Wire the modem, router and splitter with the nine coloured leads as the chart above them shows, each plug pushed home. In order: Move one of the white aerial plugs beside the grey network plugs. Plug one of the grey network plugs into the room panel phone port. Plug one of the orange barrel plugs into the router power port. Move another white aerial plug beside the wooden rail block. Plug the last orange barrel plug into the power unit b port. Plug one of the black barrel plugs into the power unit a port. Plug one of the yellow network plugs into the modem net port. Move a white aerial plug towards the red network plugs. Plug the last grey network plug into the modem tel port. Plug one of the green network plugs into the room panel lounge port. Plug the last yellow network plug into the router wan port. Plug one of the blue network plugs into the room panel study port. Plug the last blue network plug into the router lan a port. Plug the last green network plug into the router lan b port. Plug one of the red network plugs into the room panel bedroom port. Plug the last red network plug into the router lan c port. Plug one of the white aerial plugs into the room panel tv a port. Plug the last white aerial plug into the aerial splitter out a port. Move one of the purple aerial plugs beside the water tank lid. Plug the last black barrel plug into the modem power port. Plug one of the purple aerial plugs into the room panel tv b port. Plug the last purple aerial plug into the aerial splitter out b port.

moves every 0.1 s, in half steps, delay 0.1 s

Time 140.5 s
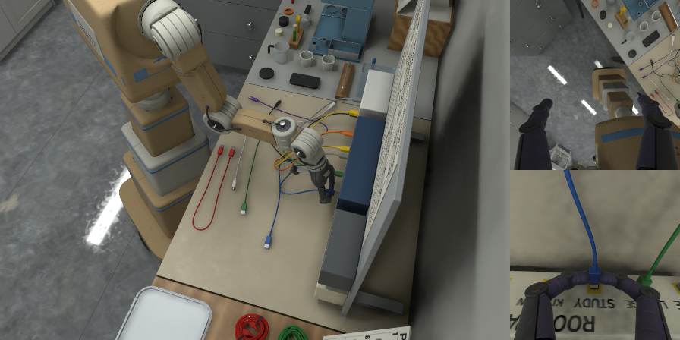C555 R546782427537592490529498596010t500486629i500512630e466733466 L445652613500600500557500418126t500575646i500426647e393597592

R509496496t500507496i500486492
R509494496t500509495i500484490
R507496497t500511494i500481488
R507496497t500512493i500479486
R507496497t500514491i500477483
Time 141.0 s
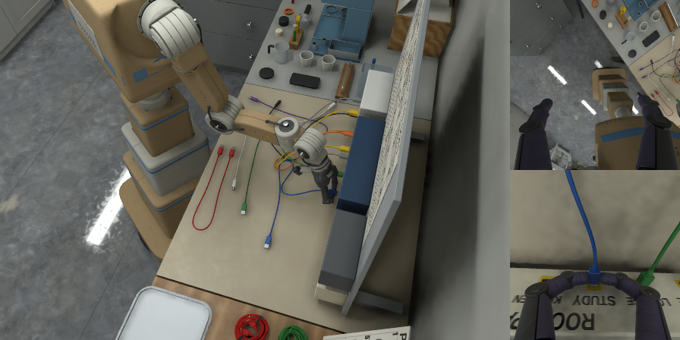C555 R548782427537592491529498596010t500486629i500512630e468732465 L445652613500600500557500418126t500575646i500426647e393597592

R509496496t500516490i500475481
R513496494
R516494493
R516496493
R516494493
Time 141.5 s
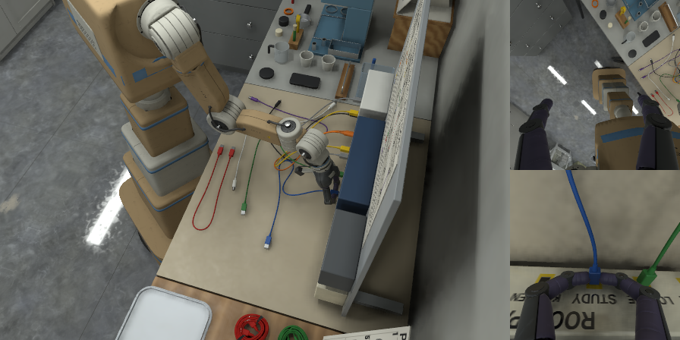C555 R550782427537593491529498596010t500486629i500512630e469732465 L444653613500600500557500418126t500575646i500426647e393597592

R519494493
hold
hold
hold
hold
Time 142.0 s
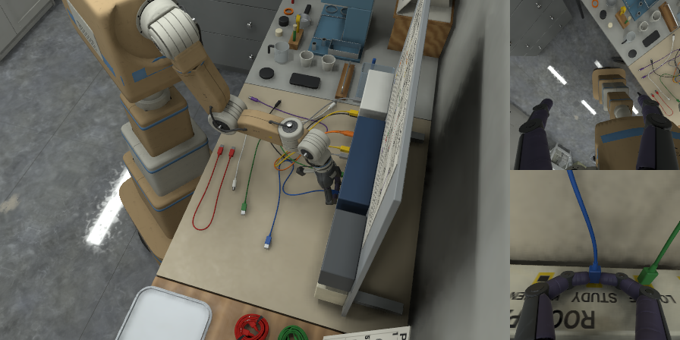C555 R550782426537593491529498596010t500486629i500512629e470732464 L444653613500600500557500418126t500575646i500426647e393597592

R507496497
R501496498t500512492i500480487
R498498499500500500500t500504498i500492497
Rt500499500i500501500
Rt500497500i500503500
Rt500495500i500505500
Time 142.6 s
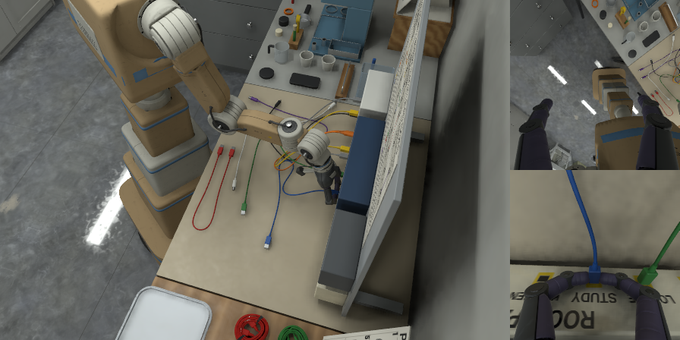C555 R550782426537592490529498596010t500485629i500512630e469732465 L445653613500600500557500418126t500575646i500426647e393597592

hold
hold
R498494499t500498501
R497492501t500498501
R492482502497500501500
